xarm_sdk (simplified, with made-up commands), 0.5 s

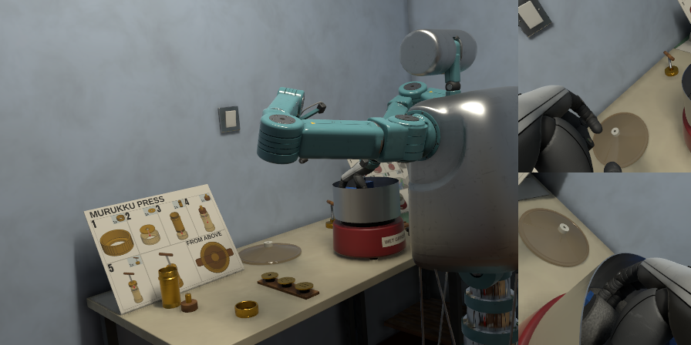R 427 5 169, 0 0 -100, 100 0 0, 67, tips 15 6 125, 24 87 125, 7 88 126. L 450 217 326, -7 -25 -97, -97 25 0, 25, tips 16 -19 106, 16 -75 108, 6 -43 74. Base. Camera -634 1283 528, 76 -64 -14, -65 -75 -10
right.set_servo_cartesian([426.9, 4.6, 168.9, 179.9, 0.2, 89.8])
right.set_gripper_position(591)
right.move_thumb(14.6, 5.8, 124.6)
right.move_index(24.0, 87.3, 125.5)
right.move_middle(6.6, 87.8, 125.6)
left.set_servo_cartesian([450.0, 217.3, 326.1, 180.0, -15.1, -104.8])
left.set_gripper_position(220)
left.move_thumb(15.8, -19.1, 106.2)
left.move_index(16.3, -74.6, 107.8)
left.move_middle(6.1, -43.3, 73.9)
base.move(0.0, 0.0, 0.0)

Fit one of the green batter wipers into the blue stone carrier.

right.set_servo_cartesian([427.0, 2.1, 217.2, 179.9, 0.2, 89.8])
right.set_gripper_position(592)
right.move_thumb(14.6, 6.4, 124.6)
right.move_index(23.9, 86.9, 125.5)
right.move_middle(6.6, 88.0, 125.7)
left.set_servo_cartesian([449.7, 217.1, 326.4, 180.0, -15.1, -104.8])
left.move_thumb(15.8, -19.2, 106.2)
left.move_index(16.2, -74.6, 107.8)
left.move_middle(6.1, -43.4, 74.0)
base.move(0.0, 0.1, 0.0)
